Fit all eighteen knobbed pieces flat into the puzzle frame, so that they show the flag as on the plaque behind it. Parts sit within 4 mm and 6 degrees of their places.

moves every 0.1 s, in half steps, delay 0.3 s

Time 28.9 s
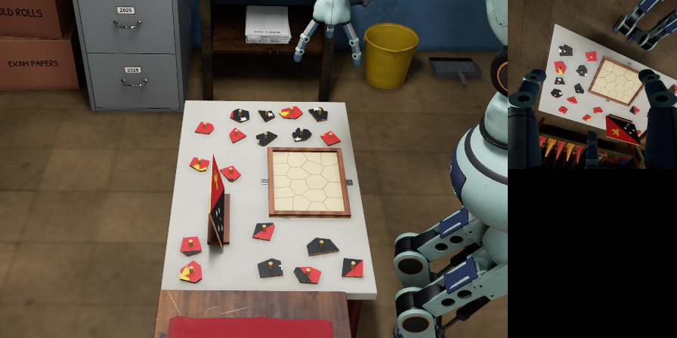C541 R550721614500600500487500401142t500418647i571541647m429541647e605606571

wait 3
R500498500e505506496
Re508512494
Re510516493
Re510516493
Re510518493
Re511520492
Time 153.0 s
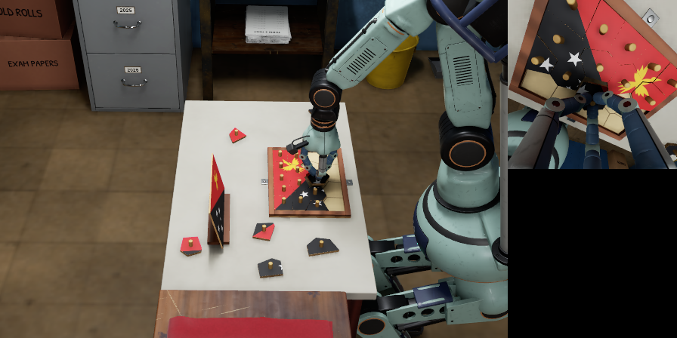C541 R546786574501600500494500600004t500490646i509505646m491505646e600656562

R495506498
R496504500
R498504501
hold
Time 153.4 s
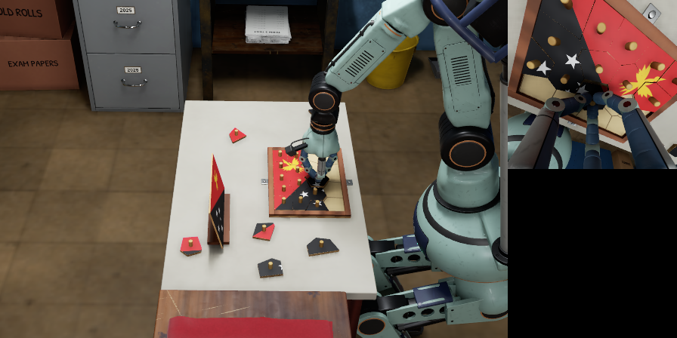C541 R546787574501600500497500600004t500490646i509505646m491505646e599657563

Rt500511494i483492489m516492490
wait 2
Rt500506497i491496495m508495495
Rt500501500i500500501m501500500
Rt500498500i502501500m498501500
Rt500496500i503502500m497502500
Rt500494500i505503500m496502500
R500502500t500495500i505503500m496502500
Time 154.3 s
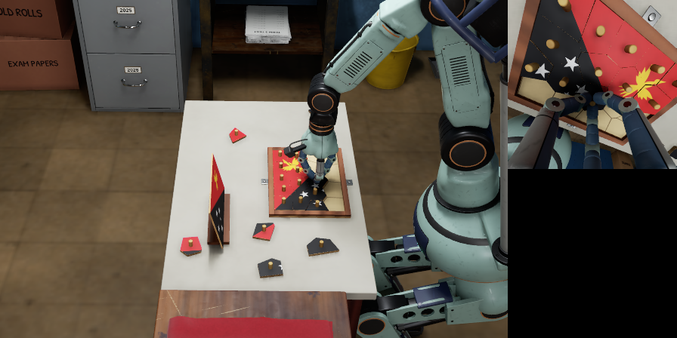C541 R545788574501600500497500600005t500490646i509505647m490506646e598657563

hold
Rt500498500i503502500
R500494500t500498501
R500482500
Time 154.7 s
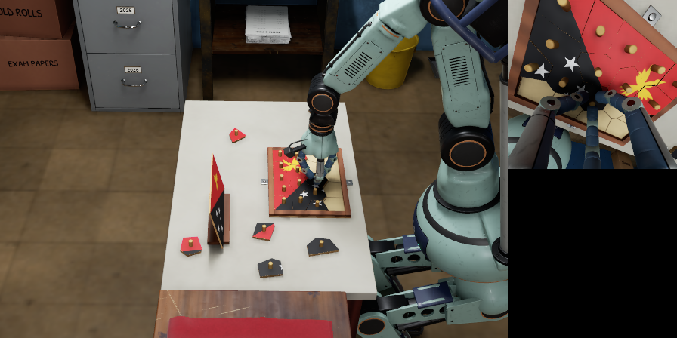C541 R545788574501600500497500600013t500485646i512507646m487507646e598657563

R498468496t500500501i500500501
R495460489500498500500t500501500i499499500
R488462477500496500500
R480470461499492498500
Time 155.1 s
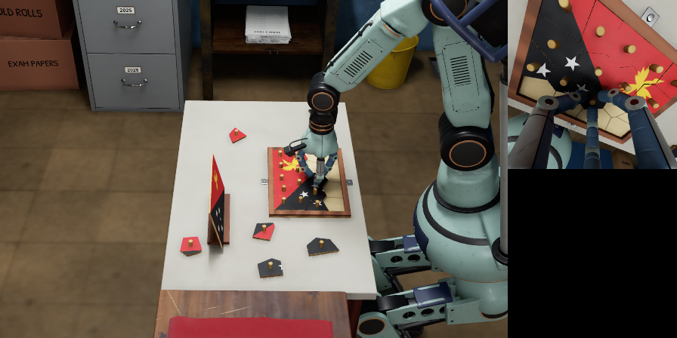C541 R545786574500600500497500600020t500482647i516509646m485509646e599657563

R473482444499488498500
R465492432499486498500
R459498424498486496500
R458500422498486496500
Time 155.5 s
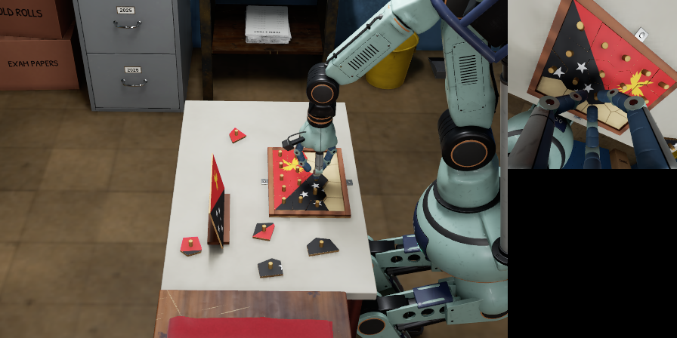C541 R542779569501600500494500600018t500483647i515508646m485509646e604655562

R461502423499484498500
R459500424499484498500
R459500424497486499500
R457502425497486499500
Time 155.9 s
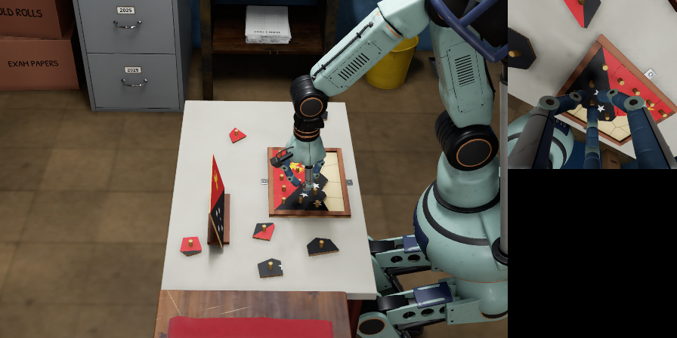C541 R534778553503600501484500599018t500483647i515508646m485509646e597657561

R457502425497484499500
R457500425498484496500
R456500426498484496500
R454502427497484499500
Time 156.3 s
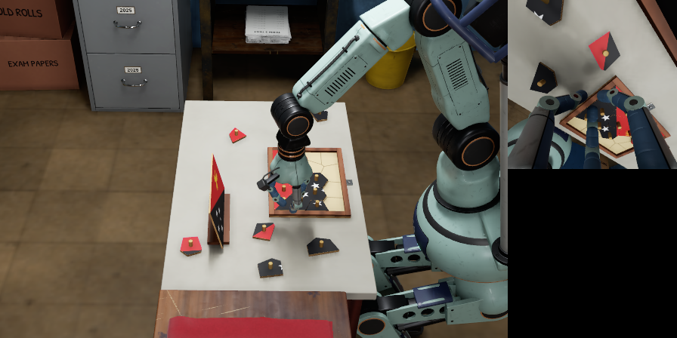C541 R525778536504600501472500596018t500483647i515508646m485509646e587661557

R454500427497486499500
R453500429497486499500
R451500430497484499500
R449502431497484499500
